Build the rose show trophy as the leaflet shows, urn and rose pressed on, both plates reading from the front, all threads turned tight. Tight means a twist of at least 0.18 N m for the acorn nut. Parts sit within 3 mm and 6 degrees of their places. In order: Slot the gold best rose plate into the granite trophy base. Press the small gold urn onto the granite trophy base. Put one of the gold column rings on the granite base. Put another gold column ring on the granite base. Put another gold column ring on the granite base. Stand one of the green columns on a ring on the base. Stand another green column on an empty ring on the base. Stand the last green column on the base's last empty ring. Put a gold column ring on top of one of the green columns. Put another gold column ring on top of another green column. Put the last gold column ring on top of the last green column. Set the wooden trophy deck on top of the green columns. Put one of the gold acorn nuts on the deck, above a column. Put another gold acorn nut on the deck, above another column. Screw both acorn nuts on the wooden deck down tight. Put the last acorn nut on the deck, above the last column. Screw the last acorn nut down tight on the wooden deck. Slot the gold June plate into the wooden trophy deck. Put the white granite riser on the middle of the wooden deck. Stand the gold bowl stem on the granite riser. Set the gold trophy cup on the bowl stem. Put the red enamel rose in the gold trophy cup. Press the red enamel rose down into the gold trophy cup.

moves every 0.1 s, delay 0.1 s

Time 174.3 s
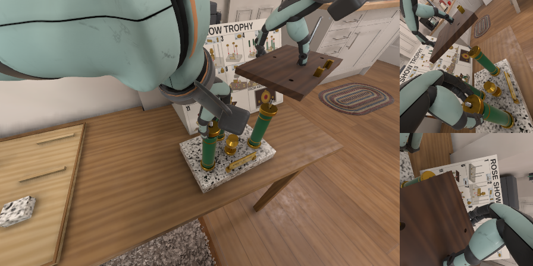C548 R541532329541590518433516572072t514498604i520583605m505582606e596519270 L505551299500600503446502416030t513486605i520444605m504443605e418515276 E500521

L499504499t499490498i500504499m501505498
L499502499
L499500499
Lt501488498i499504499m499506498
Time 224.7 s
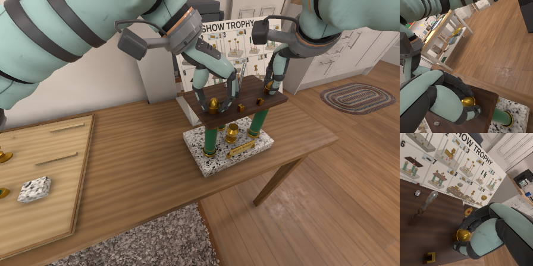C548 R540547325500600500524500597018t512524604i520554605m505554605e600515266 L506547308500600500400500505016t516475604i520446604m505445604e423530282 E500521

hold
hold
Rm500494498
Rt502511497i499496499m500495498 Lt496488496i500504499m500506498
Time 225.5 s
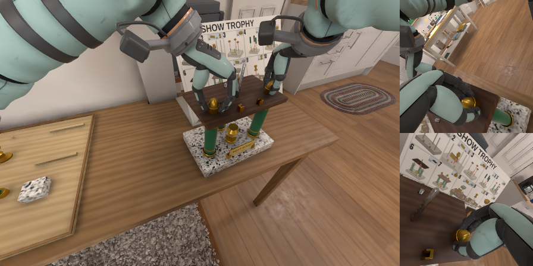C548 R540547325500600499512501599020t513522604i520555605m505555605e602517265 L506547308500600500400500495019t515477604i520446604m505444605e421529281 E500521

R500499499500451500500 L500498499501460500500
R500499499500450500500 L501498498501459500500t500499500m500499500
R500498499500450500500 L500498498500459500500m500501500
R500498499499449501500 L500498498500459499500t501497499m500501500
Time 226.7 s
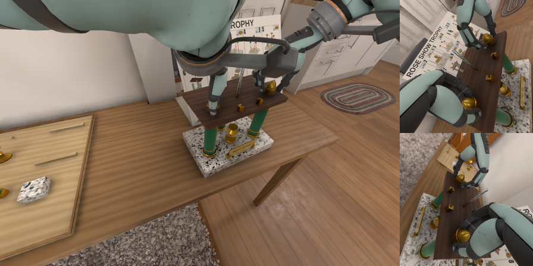C548 R540546325500600500401500512024t512521604i520557605m505558605e601534271 L506547308500600500478500402022t515478604i519444604m505444605e427502271 E500521

R499499499500516500500 L499498499500514500500i501500501m500500501
R499498499500529500500t500504499i499500500m500499500 L499499498500526500500t499493499i500502500m500502499
R499498499500542500500t502518494i499494498m499494497 L499499498499537500500t501481495i499506498m500506497
R499498498500548500500t503528488i498488496m499489494 L499498499500543500500t502471489i498513495m500513494
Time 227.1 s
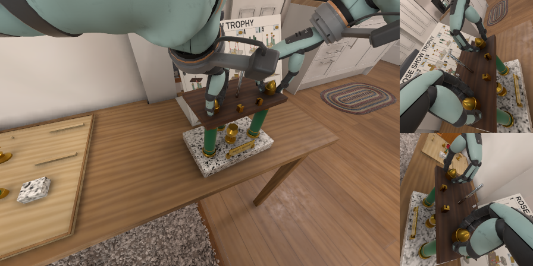C548 R540547325501600500407501536021t512523605i520556605m506555605e605533268 L506547308500600500457500410022t513480605i520444605m505444605e422507273 E500521

R499497498500549500500t505526489m499490495 L499498500500545499500t502475491i498511496
R498497499501550500500t506525490i498488496m500490496 L499498500500544499500t501477491i499509497
R498497499501550500500t506523491 L498498500500544499500t499478492i499507498m499511496
R498497499501549500500t506522492i499490497m500492497 L499498500500544500500t497480493m499509497
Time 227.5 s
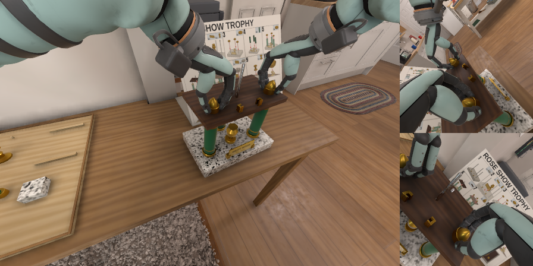C548 R540547325501600499457501590016t510526604i520555604m505553604e608525263 L506547308499600500410499456016t516476604i519448604m505447604e417522278 E500521

R498497499501548500500t505520493i499491498m499493498 L499498500500543500500t496483494i499506499
R498497500501533500500t505518494i499492498m499495498 L499499500499530499500t495486496i500504499m500506498
Rt505515495i499493498 L500499501t494489497i500503499m501505498
R498497500500503499500t506513496i499495499m500497499 L500499500500502500500t494491497i500502499m501504498
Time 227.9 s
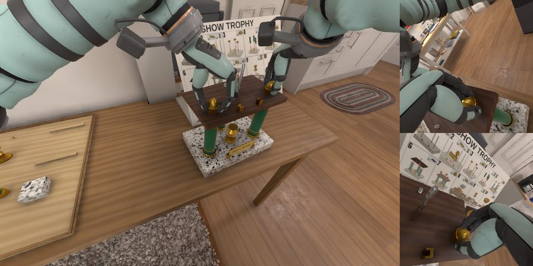C548 R540547324499600500520501598017t510525604i520555605m505553604e600515265 L506547308500600500401500513016t517476604i520447605m504446605e424530282 E500521

Rt506512497i499496499m500498499 L500499500t493493498i500501500m501503499
Rt505511497 Lm500504499
R499499499 L499499499t495490497i499502499m500506498
Lt497489497
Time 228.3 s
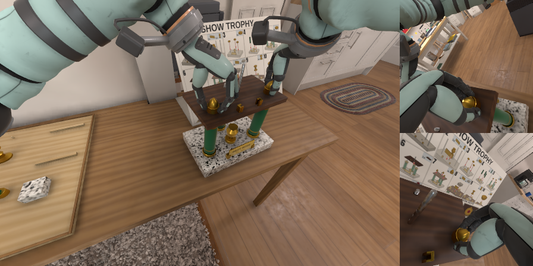C548 R540547325500600500523500597018t511524604i519555605m505553604e599515266 L506547308500600500401500515018t514477604i520446605m506445605e424530283 E500521

Rm500498500 Lt498488497i499504499m500507498
hold
R499499499500500500500
hold
hold
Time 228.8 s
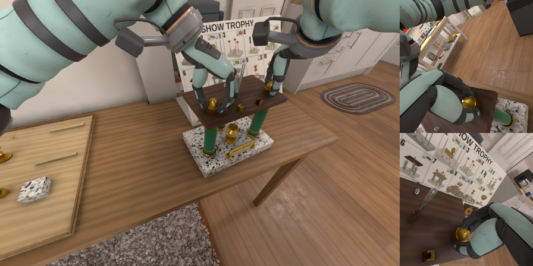C548 R540547324500600500523500597018t512525604i520556605m505554605e600515266 L506547308500600500401500515018t513476604i520447605m506445606e424530283 E500521

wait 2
R498497501500491500500t502506499i500497499m500499499 L500499500500492500500t499493499i500502500m500504499
R497497501500480500500t500501500i500499500m500499500 L500499501500483501500t500499500i500501500m500501500
R498497500500467500500t500499500i500501500m500501500 L500499501500471501500t500501500i500499500m500499500
R499498500499455500500i500502500m500502500 L499499500500460500500i500498500m500498500
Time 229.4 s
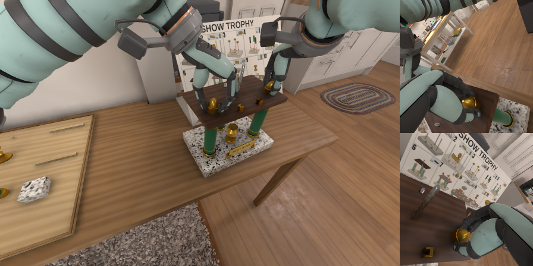C548 R540547325500600500509500600019t511523604i520556605m505554605e602517265 L506547308500600500400500502019t513478605i520447605m506445606e422529282 E500521

R499498500500451500500t500499500i500502500m500502500 L499498499500456500500t500501500i500498500m500497500
R499498499500450500500 L499498498500456500500t500501500i500498500
R501498499500450500500t499501499i499500500 L500498498501456499500
R501499500500450501500t499502499i500499500 L500498499501455499500
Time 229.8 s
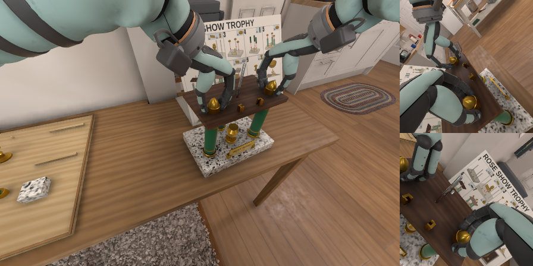C548 R539546324501600499440501580024t512520605i520558605m505556605e608527264 L506547308499600499419499441024t512479605i520444605m506442606e418518277 E500521

R500499499499450501500 L500498499500455500500m500499500
R499499499499453500500t500501500 L499497499500459500500i500499500
R498499499500471500500 L499497499501474500500
R498498499500490500500 Lt501499499
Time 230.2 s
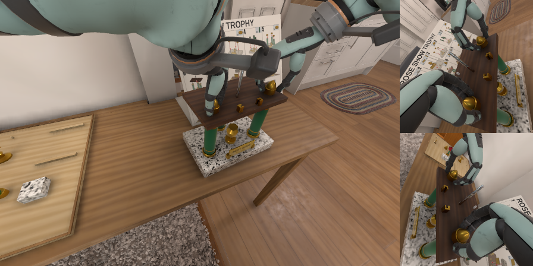C548 R540546325500600500402500518023t511521604i520557605m505556605e602533270 L506547308500600500473500404026t512481605i520443605m506441606e425503272 E500521

hold
hold
hold
Lt500499500
R499499498500505500500t501500500i500501500m501500500 L499499498500504500500m499502499
